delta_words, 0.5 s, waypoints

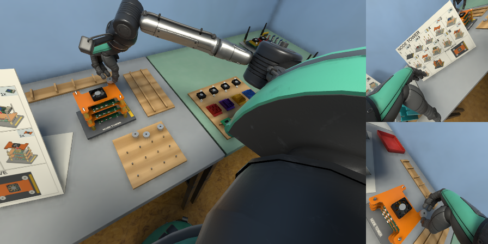R -195 355 448, 0 100 2, -84 -1 54, 21, tips 13 29 123, 24 65 125, 6 65 125, -10 43 56, -22 42 51. L -494 270 -116, 0 100 0, 29 0 -96, 96, tips 15 12 123, 21 -106 124, 4 -106 125, -13 -107 122, -28 -104 102. Base. Head -46 46. Camera 483, 7 78 62, 100 -9 0

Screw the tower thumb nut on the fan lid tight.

R down 1 away 2 tipnear 1 ccw 58 open 5t501498501i500502501m500502500r500496508l501498508 L right 0 B500500500
